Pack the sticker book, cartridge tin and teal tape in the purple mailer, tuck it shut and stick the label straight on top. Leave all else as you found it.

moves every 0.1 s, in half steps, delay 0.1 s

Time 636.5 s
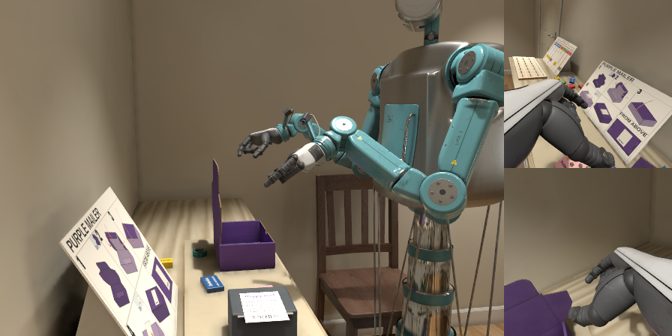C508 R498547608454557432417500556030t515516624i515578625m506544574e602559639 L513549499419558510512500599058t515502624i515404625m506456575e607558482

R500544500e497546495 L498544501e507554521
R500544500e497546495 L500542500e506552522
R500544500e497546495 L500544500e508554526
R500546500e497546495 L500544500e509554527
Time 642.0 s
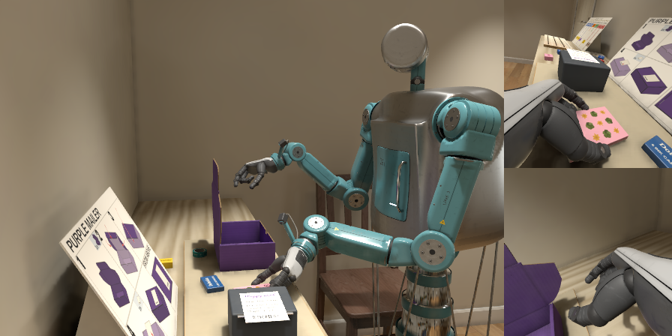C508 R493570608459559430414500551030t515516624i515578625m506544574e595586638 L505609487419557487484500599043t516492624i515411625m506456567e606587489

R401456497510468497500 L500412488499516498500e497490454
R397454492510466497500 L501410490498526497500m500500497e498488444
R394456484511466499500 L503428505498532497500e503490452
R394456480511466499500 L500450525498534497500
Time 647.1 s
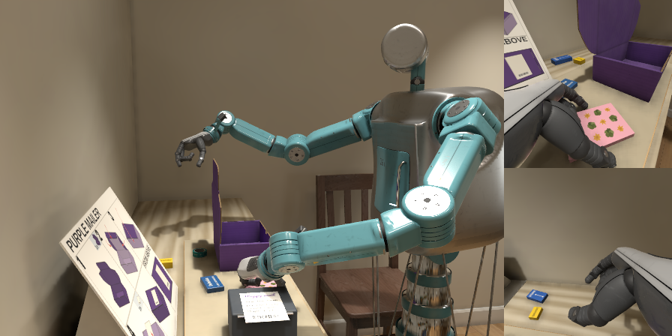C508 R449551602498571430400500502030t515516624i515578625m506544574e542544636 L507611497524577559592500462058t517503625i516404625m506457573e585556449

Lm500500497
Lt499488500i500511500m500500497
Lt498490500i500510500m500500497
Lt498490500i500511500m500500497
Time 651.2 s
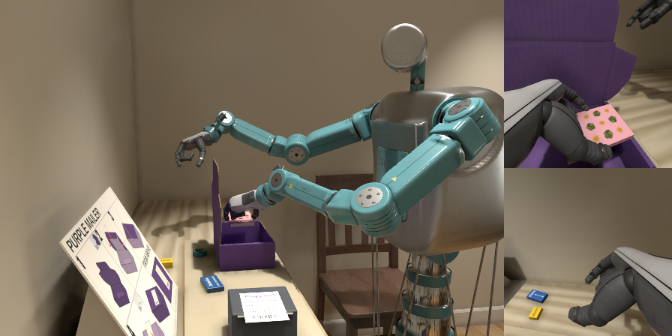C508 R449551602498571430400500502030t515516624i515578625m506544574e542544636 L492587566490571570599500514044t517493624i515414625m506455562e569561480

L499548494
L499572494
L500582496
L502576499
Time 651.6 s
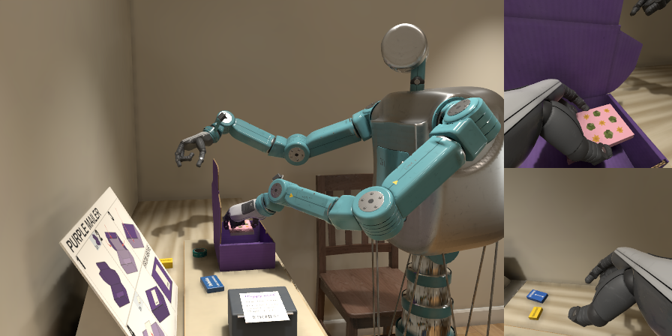C508 R449551602498571430400500502030t515516624i515578625m506544574e542544636 L492596565490571570599500514044t517493624i515414625m506455562e571564481

L502560499
L500538500501498502500
L497520499
L499508498
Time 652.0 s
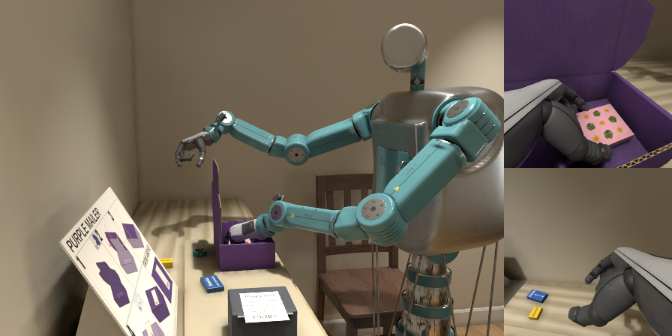C508 R449551602498571430400500502030t515516624i515578625m506544574e542544636 L492609565490571570599500515044t517493624i515414625m506455562e574568484

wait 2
L500500500
Lt500489500i500511500
Lt500496500i500504500
L500498500t500501500i500499500
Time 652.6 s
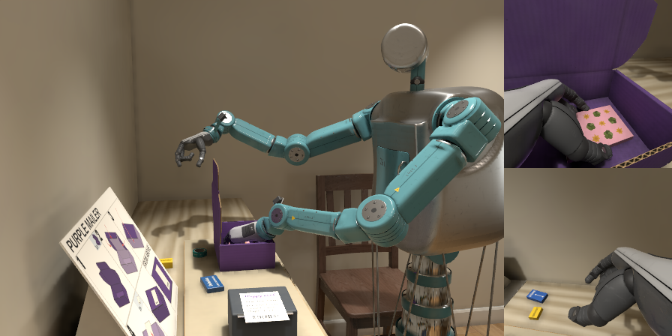C508 R449551602498571430400500502030t515516624i515578625m506544574e542544636 L492610565489570570599500515045t517494624i515413625m506455562e574568485

Lt500501500i500499500
L500496500t500502500i500498500
L500494500t500502500i500498500e493492495
L500488500t500505500i500495500m500501502e492490493
L499466498t499503500m500501506
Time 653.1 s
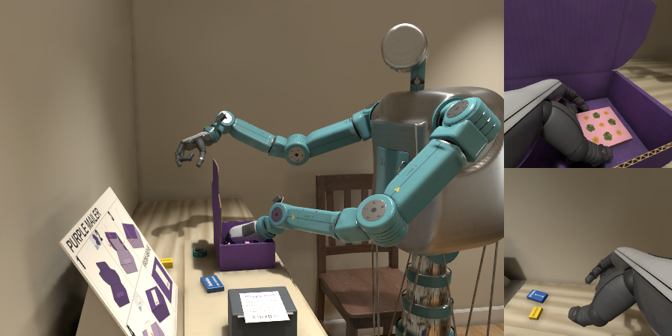C508 R449551602498571430400500502030t515516624i515578625m506544574e542544636 L492609565489570570599500515048t517496624i515411625m506455562e574568484

L502442496t499502500
L502422487m500500506
L504416475499500498500m500500506
L512430452499498498500t499500500m500500505
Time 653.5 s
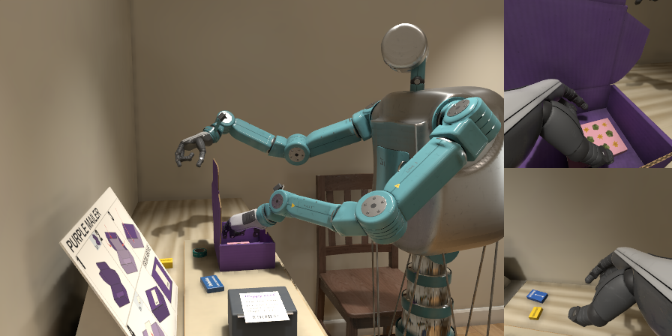C508 R449551602498571429400500502030t515516624i515578625m506544574e542544636 L492596563489570570599500515052t516499624i515407625m506456569e572563478

L519452429500496500500
L526474409500496500500m500500502e530484416
L527484397499496498500
L527488395499496498500
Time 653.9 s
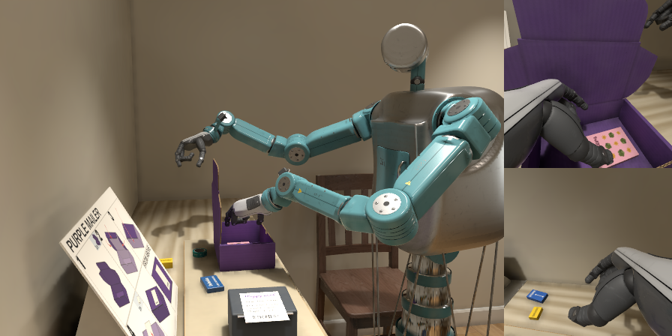C508 R449551602498571429400500502030t515516624i515578625m506544574e542544636 L496587547487571569598500518052t515499624i515407625m506456574e577560462

L529488394499494498500
L529488394498494501500
L526488396500494500500e554464425
L515492397499496498500
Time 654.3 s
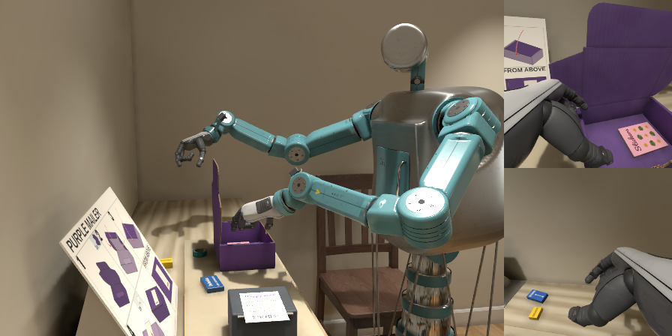C508 R449551602498571429400500502030t515516624i515578625m506544574e542544636 L501584527484572568597500522052t515499624i515407625m506456574e586557449

L501494401499494498500
L475500408499494498500
L451506415500494500500
L433510419498492501500
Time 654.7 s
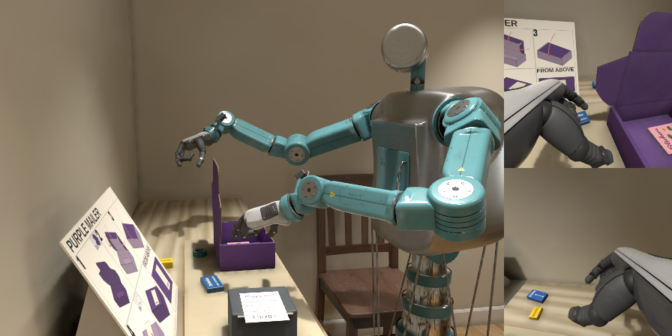C508 R449551602498571429400500502030t515516624i515578625m506544574e542544636 L501583506482572567596500526052t515499624i515407625m506456574e593549438

L428514422497492499500
L434526436497494499500
L446542455498494501500
L467566482498494501500
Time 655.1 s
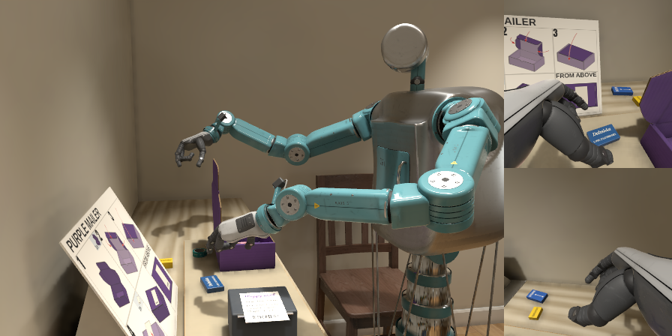C508 R449551602498571430400500502030t515516624i515578625m506544574e542544636 L485588489479573565595500531052t515499624i515407625m506456574e586547442

L485582502500494500500
L494574510e489526525
L498550508498498501500
L499524505
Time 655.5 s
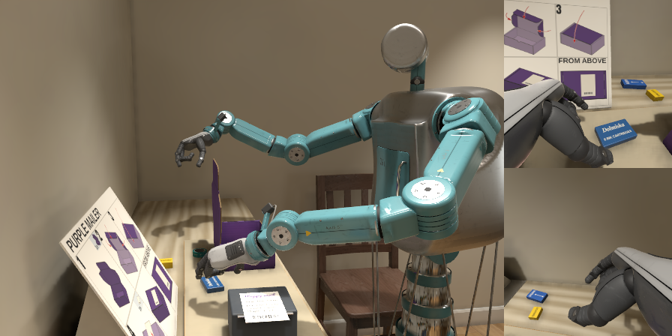C508 R449551602498571430400500502030t515516624i515578625m506544574e542544636 L482601488477573565594500534052t515499624i515407625m506456574e584552446

hold
hold
hold
L495508515t500495500i500506500
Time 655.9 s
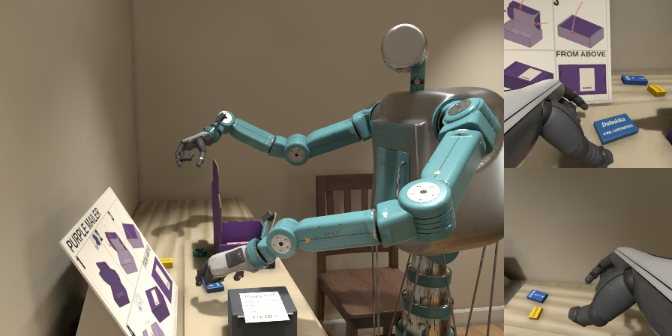C508 R449551602498571430400500502030t515516624i515578625m506544574e542544636 L481604489476573564594501534052t515499624i515407625m506456574e584553447

L488516532t500489500i500512500
L481524548500502500500t500488500i500512500
L479526551t500489500i500512500
L483522539500502500500t500490500i500512500
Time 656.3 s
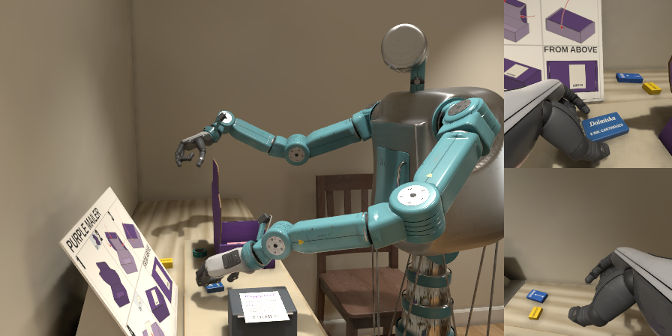C508 R449551602498571430400500502030t515516624i515578625m506544574e542544636 L478609498477573564594500533034t515487624i515420625m506456574e579556454

L491516524t500491500i500512500
Lt500491500i500505500
Lt500502500
Lt500497499i501506499m500500499
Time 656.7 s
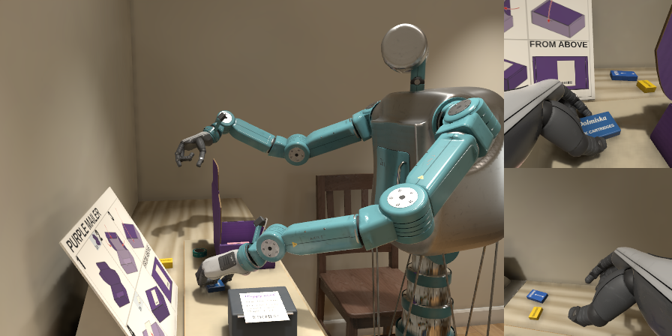C508 R449551602498571430400500502030t515516624i515578625m506544574e542544636 L477610501477573565595500533025t515481625i515427626m506456574e578557457

Lt501493499i502511498m500500497
Lt500495499i501507499
Lt500494499i500506499m500500497
Li500506499m500500497
Lm500500497
Lm500500497
hold
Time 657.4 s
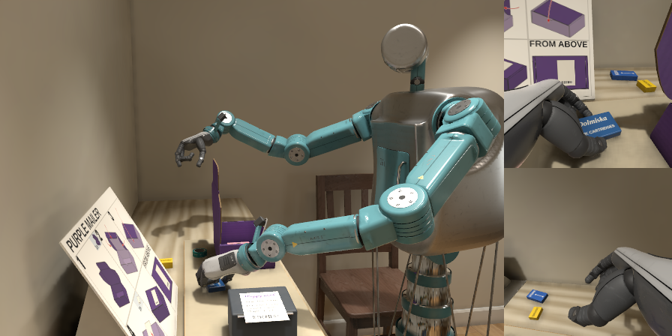C508 R449551602498571430400500502030t515516624i515578625m506544574e542544636 L477611501477573564595500533024t515482624i515429625m507456568e578557457

Lm500500497
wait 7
L498490501
L501474502
L508452502
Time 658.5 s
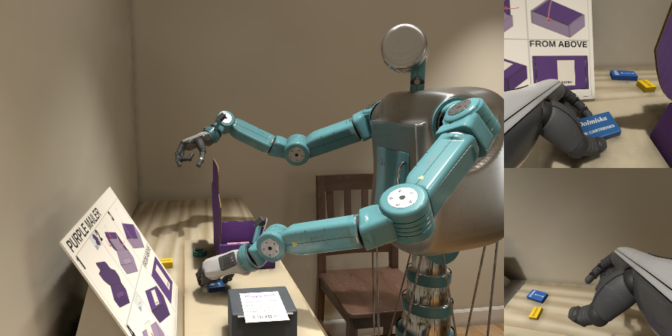C508 R449551602498571430400500502030t515516624i515578625m506544574e542544636 L477610501478573564594500533024t515482624i515429625m507456566e578557457

L522440506
L545436511503504501500
L567436517504506500500
L577438523504506500500t500492499i501508499m500499499e550486451
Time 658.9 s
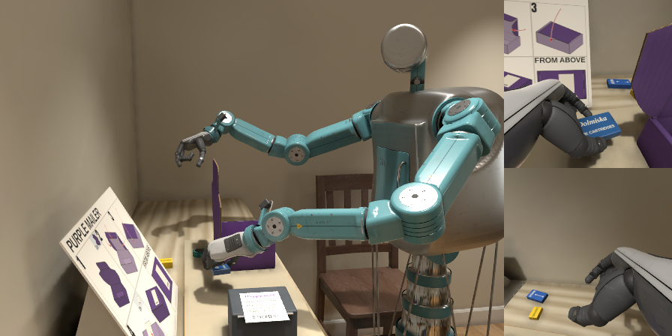C508 R449551602498571429400500502030t515516624i515578625m506544574e542544636 L482599502478573565595501532024t515482624i515429625m507456566e582555450

L576446533504506500500t500491499i501509499m500499498e544488461
L554460554505506501500t500489499i501510498e522500485
L529478575507508500500t501488498i502511497e496516514
L505490594504510500500t501490499i501510498m500500499e472526539
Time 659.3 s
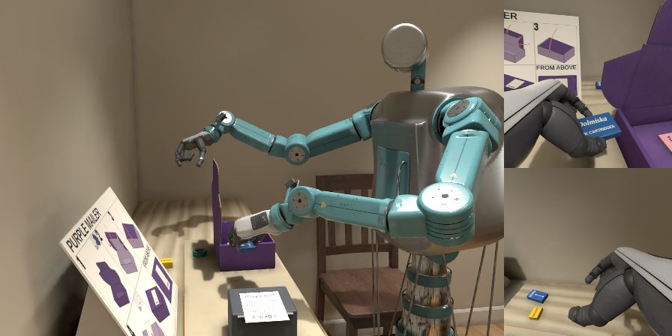C508 R449551602498571429400500502030t515516624i515578625m506544574e542544636 L497587509479571568596500529024t515482624i515429626m507455564e591554443

L491498604504510500500t501494499i501506499e458530556
L485502610505508501500m500500501e454528565
L485504610505508501500
L484504608505508501500
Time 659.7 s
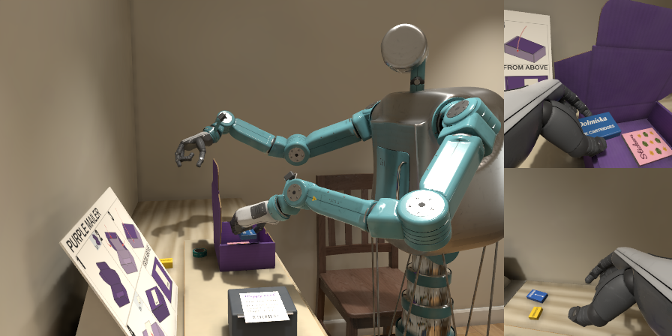C508 R449551602498571430400500502030t515516624i515578625m506544574e542544636 L496586533484568572598500522025t515482624i515429625m507455564e581561458

L483502607504506502500t501492499i501508499
L483502604504506502500t501491499i501509498m500500499
L487502597503506501500t501489499i501510498e467504572
L491502572503504501500t501488498i501511497
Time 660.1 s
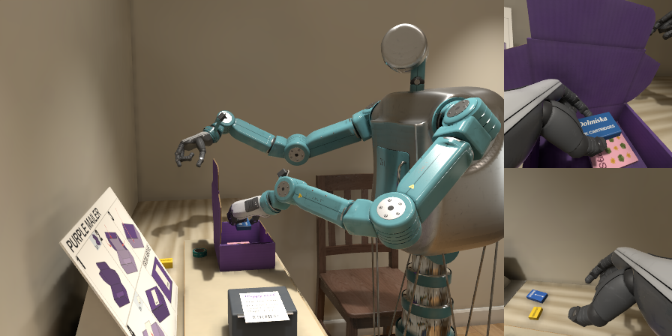C508 R449551602498571430400500502030t515516624i515578625m506544574e542544636 L493587553487565575599500517025t515482624i515429626m507455564e575564470

L494502545503502501500t501487498i501512497m500500499
L498502520t501488498i501511498
Lt500493499i501507499
L500498500t500494499i501506499m500500501
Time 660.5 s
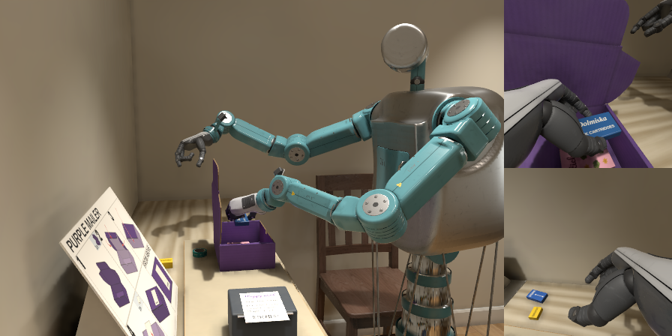C508 R449551602498571430400500502030t515516624i515578625m506544574e542544636 L492587565489564576599500515024t515481624i515429625m507455563e572564479

hold
Lm500500502
L500500500i501506499
L500510500
L500530500
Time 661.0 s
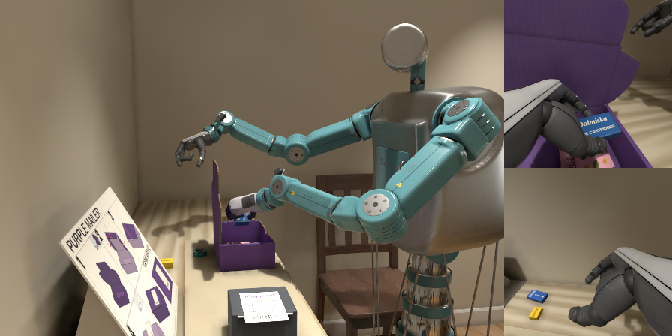C508 R449551602498571430400500502030t515516624i515578625m506544574e542544636 L492587565489564576599500515025t515482624i515429625m507455565e572564479

L500552500
L500572500
L500574500
L501564502
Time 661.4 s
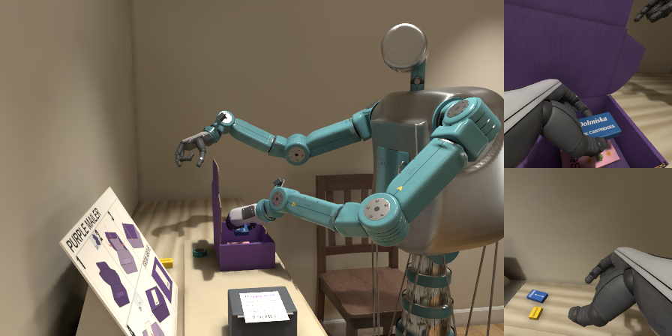C508 R449551602498571430400500502030t515516624i515578625m506544574e542544636 L492599565489564576599500515025t515482624i515429625m507455565e575568482

L500544500t501492499i501507499
L500526500t501493499i501506499
L500512500
Lt501494499
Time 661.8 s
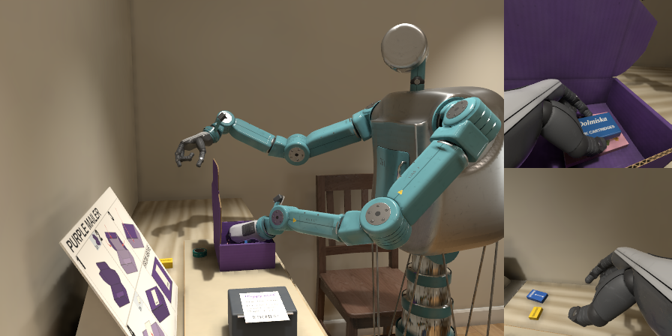C508 R449551602498571430400500502030t515516624i515578625m506544574e542544636 L492607565489564576599500515025t515482624i515429626m507455565e576570484

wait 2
Lt500497500i500503500
L499498498t500499500i500499500
L499496498t500501500
L500496500t500502500i500498500
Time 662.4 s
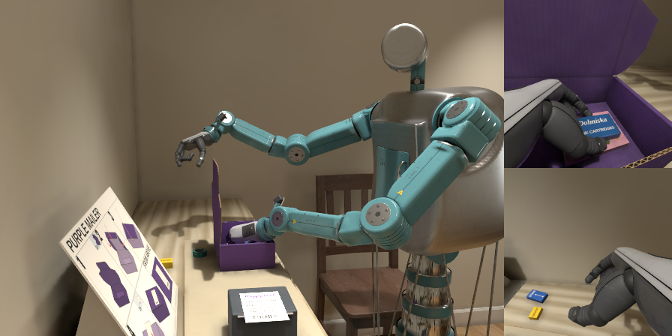C508 R449551602498571430400500502030t515516624i515578625m506544574e542544636 L492608565489564576599500515026t515482624i515428626m507455565e576570484

L498494501t500503500i500498500e495494496
L500490500t500503500i500497500e494492494
L501468497t500504500i500493500m500501503e493490488
L501444495t500502500m500501505e493488479
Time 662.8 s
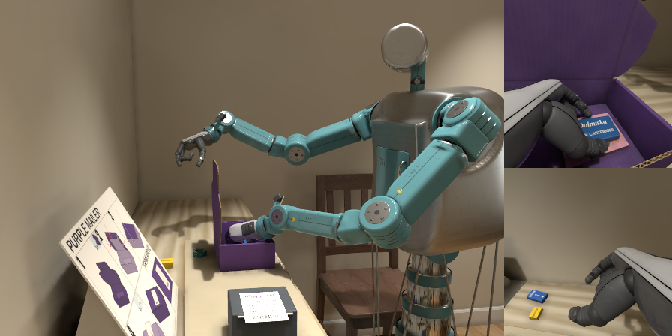C508 R449551602498571430400500502030t515516624i515578625m506544574e542544636 L492606565489564576599500515030t515485624i515425626m507455565e575568483

L504426484500496500500i500496500m500501507e497488470
L511420471500492500500t500499500m500500506
L520432447501484502500
L529450426503474501500m500500502
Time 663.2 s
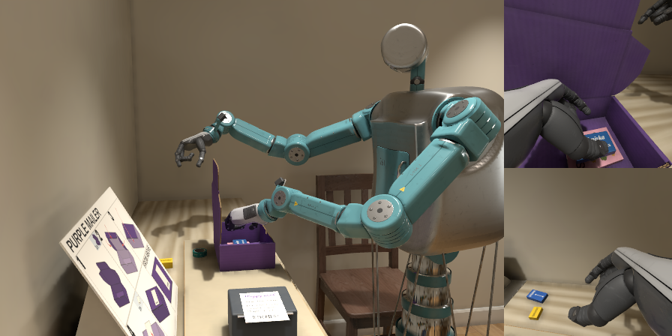C508 R449551602498571429400500502030t515516624i515578625m506544574e542544636 L493590560485564575598500519033t515487624i515420626m507456573e577567475

L534464411504466502500
L536470406504464502500e560524452
L538474405504464502500e559518455
L538474405505462501500e560514459
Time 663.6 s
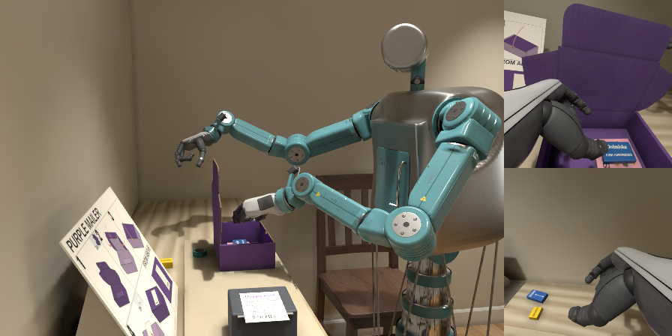C508 R449551602498571429400500502030t515516624i515578625m506544574e542544636 L499582541466562571591501542033t515486624i515420626m507456574e589572465

L541472407505462501500
L545472410504462502500
L544472412504464502500
L542472421503466501500e542502473
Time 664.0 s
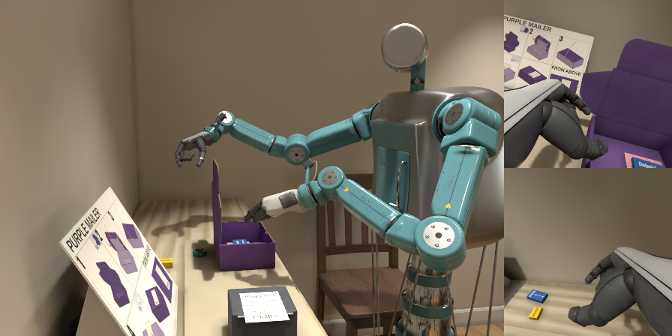C508 R449551602498571429400500502030t515516624i515578625m506544574e542544636 L506576523449559563578501563033t515486624i515420626m507456574e598574459

L533478440503474501500e528498480
L519488461501482502500e519498489
L508496482e510500497
hold
